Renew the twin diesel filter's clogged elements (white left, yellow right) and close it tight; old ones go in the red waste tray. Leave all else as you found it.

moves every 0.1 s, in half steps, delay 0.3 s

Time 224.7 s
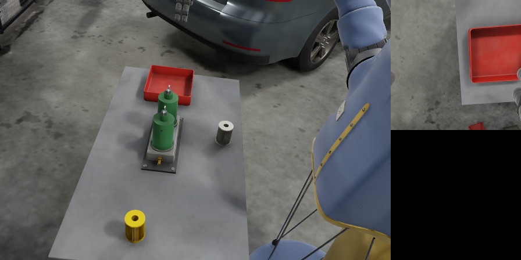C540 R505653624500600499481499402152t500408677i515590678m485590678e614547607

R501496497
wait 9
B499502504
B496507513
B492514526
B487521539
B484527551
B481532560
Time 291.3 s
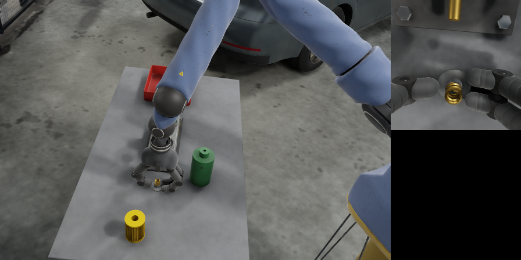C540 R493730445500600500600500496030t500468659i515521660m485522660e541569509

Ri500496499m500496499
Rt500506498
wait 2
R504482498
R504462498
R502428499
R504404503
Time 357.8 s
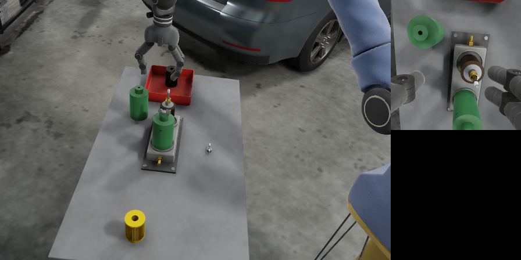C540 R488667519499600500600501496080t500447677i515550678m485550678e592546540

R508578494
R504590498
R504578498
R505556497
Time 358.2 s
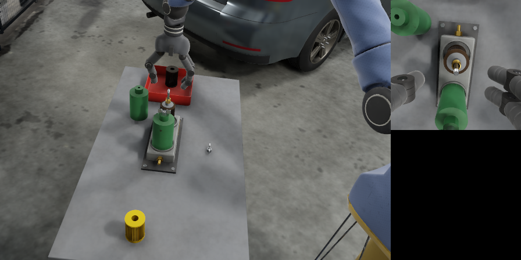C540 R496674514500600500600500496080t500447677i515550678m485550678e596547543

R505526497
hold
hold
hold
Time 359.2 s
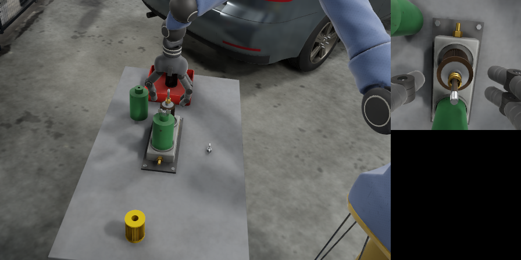C540 R496690514500600500600500496080t500447677i515550678m485550678e591557548

hold
R502496499
R502498499t500508494i500492493m500491493
R502502499t500512489i500488488m500488488
R504506498t500512487i500487484m500486484
R504508498t500513487i500488488m500488488
R502508499t500508496i500500501m500501501
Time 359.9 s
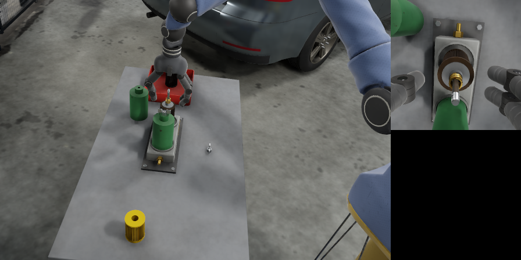C540 R496690514500600500600500496077t500449676i515548677m485548677e590557548

R502508499t500503502i500500503m500500503
R504508498t500495503i500497498m500498498
R504508498t500497497i500497495m500497495
R504508498t500502495m500498496
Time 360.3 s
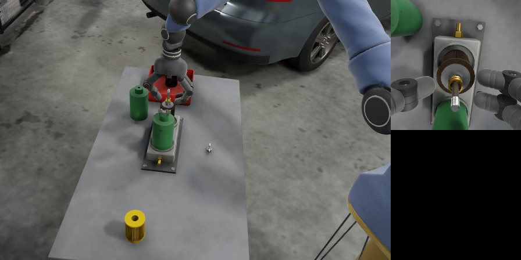C540 R496692514500600500600500496045t500466661i515534662m485533662e590558548

R502508499i500498499m500498499
R502508499t500503498
R502506499
R504506498t500498500i500499499m500498499
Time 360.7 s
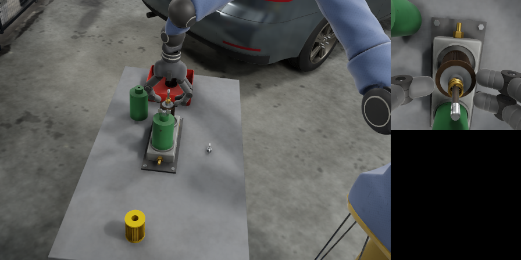C540 R496695514500600500600500496046t500464661i515532661m485532661e589559549

R504506498t500501500m500500499
R502504499
R502496499m500501501
Ri500501501
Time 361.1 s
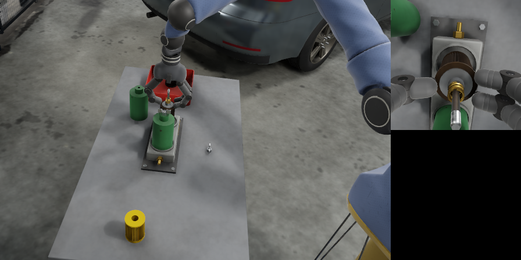C540 R496697514500600500600500496041t500467659i515530660m485530660e588561549

Rt500501500
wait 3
Rt500504500i500496500m500496500
Rt500505500i500495500m500495500
Ri500495500m500495500
Rt500499500i500495500m500495500
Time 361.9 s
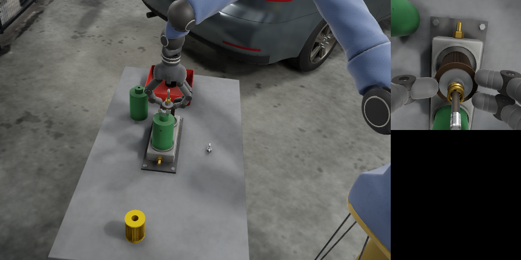C540 R496698514500600500600500496040t500468659i515531660m485531660e588561549

Ri500495500m500495500
Ri500495500m500500501
Ri500495500m500501500
Rt500502500i500500499m500499500
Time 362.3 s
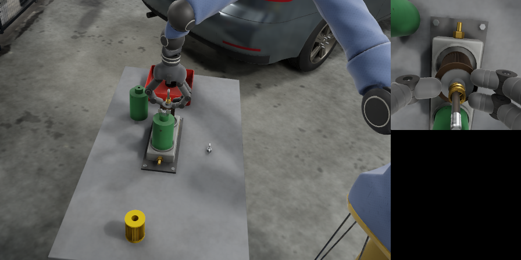C540 R495698514500600500600500496031t500472659i515525660m485525660e588561549

Rt500504499i500499499m500497499
Rt500506497i500497498m500495498
Ri500496498
Rt500504498i500497499m500497499
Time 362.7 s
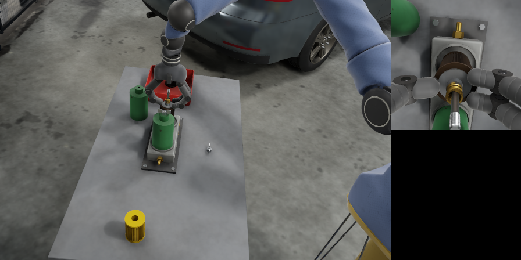C540 R496698514500600500600500496031t500470659i515523660m485524660e588561549

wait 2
R504480498
R504464498
R502456499
R502458499
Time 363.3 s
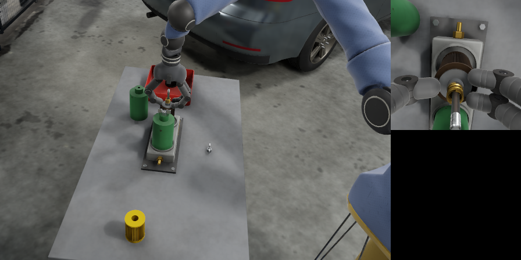C540 R496698514500600500600500496030t500471659i515523660m485523660e588561549

R502458499
R502458499
R503458497
R503458497
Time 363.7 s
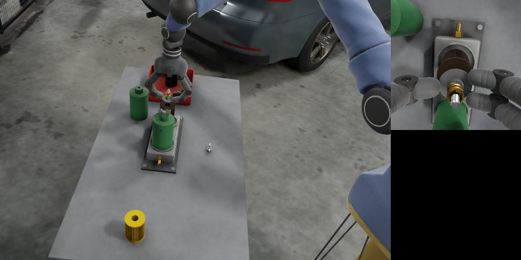C540 R496690514500600500600500496030t500471659i515523660m485524660e590557548

R502454499
R508454498
R531458496
R559468495
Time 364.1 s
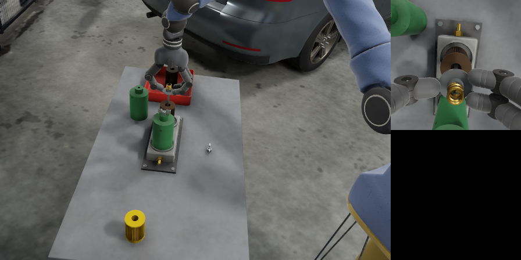C540 R496682514500600500600500496030t500471659i515523660m485524660e593553546

R587486493
R602506492
R600530493m500496498
R591550491t500505498i500496498e547518529
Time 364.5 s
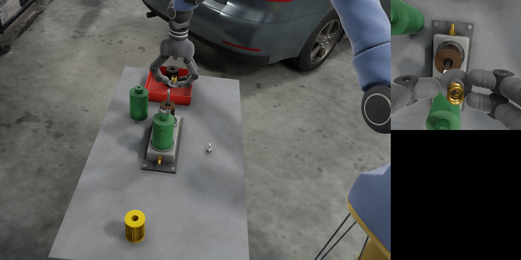C540 R502674513500600500600500496030t500471659i515523660m485524660e601548547

R576570493m500495498e525526526
R565582494
R553592495m500496498
R542596496
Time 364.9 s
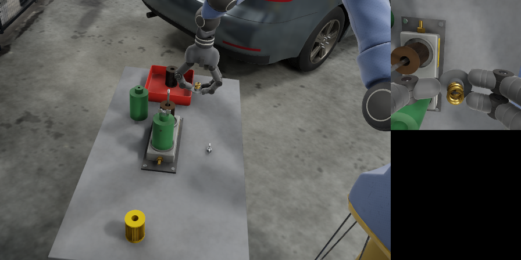C540 R523680512499600500600501496030t500471659i515523660m485524660e615550554

R531598496m500495498
R526602494
R517600499
R513596499501502502500
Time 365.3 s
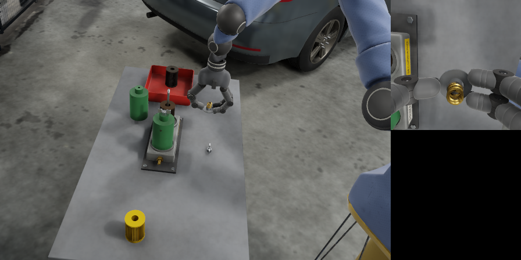C540 R534700512500600500600500496030t500471659i515523660m485523660e615559560

R508576498
R505550497501500502500
R504524498
hold
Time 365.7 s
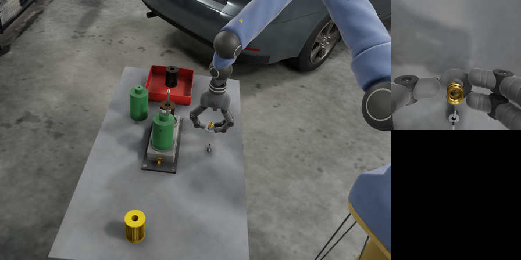C540 R538723511501600500600499496030t500471659i515523660m485523660e607572564

hold
Rt500504498i500497499m500496498
Rt500503499i500498499m500497499
R502496499t500501500i500499500m500499500
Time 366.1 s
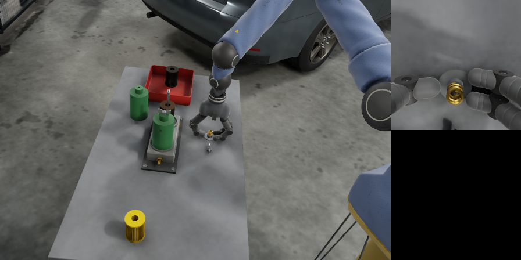C540 R538730511500600500600500496030t500471659i515523660m485523660e604577566

Rt500499500i500501500m500501500
R502494499t500498500i500502500m500502500
R502492499t500496500i500504500m500504500
R502486499t500496500i500507500m500507500
R504476498t500498500
R504460498
R502450499t500501500i500502500
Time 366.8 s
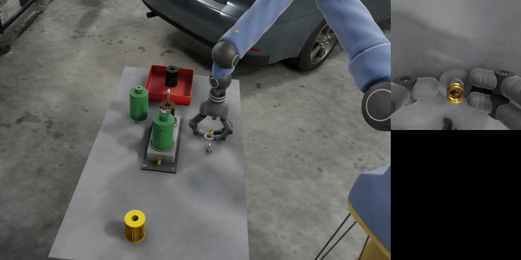C540 R538730511500600500600500496034t500469659i515525660m485525660e605576566

R502466499
hold
hold
hold
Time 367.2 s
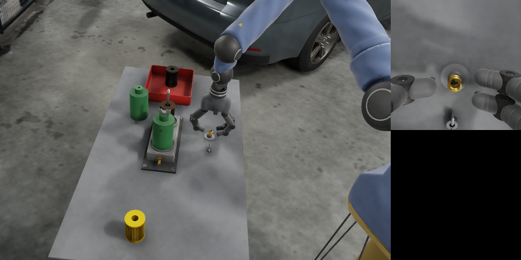C540 R538723511500600500600500496041t500467659i515530660m485531660e608571564

hold
R501466497t500495503i500508506m500508506
R501436497t500492509i500509510m500509510
R496410497t500489512m500507509
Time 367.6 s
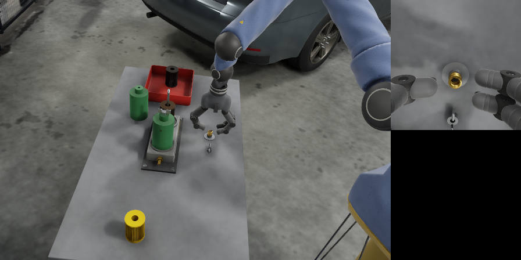C540 R538722511500600500600500496041t500467659i515531660m485531660e608571564

R489398501i500505507m500505507
R476394500t500493506i500504504m500503504
R466398503t500498501e515454475
R455404503t500496501i500501501m500501501
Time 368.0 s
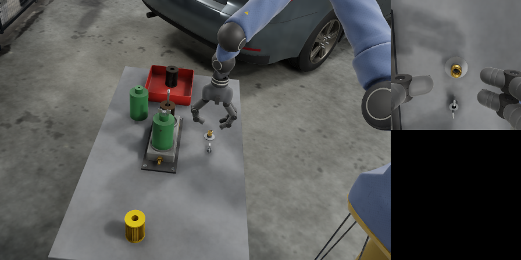C540 R538710511500600500600500496057t500460667i515539669m485540669e613563562

R446406503t500501499
R439410502t500502499
R434416504
R426426506
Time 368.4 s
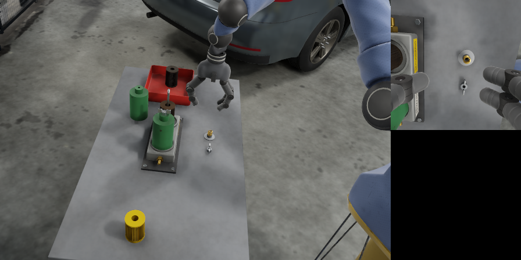C540 R530688512500600500600500496067t500454672i515543673m485543673e618552556

R417436506
R414458505
R417484506
R439526506
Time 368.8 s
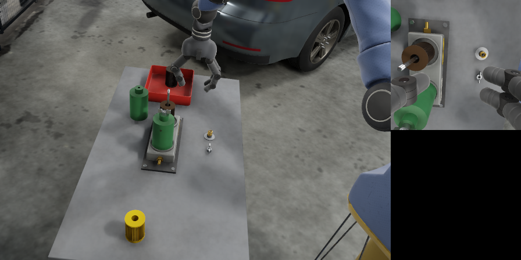C540 R515670513500600500600500496065t500455672i515543673m485543673e613546550

R464562503
R487588501e457548518
R500598500
R506602499
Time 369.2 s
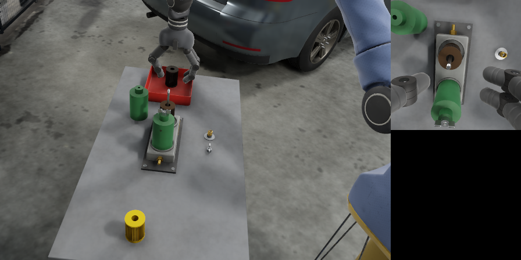C540 R498667514501600500600499496065t500456671i515543673m485543673e599545544

R505602497
R504586498
R504562498
R504530498
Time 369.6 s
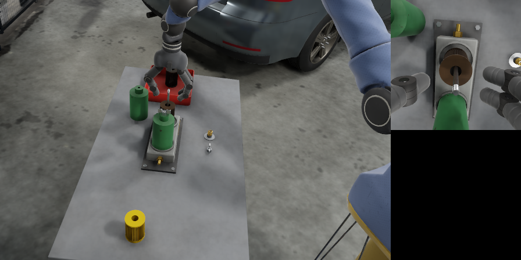C540 R496688514501600500600499496065t500456671i515543673m485543673e591556547

hold
hold
R504496498
hold
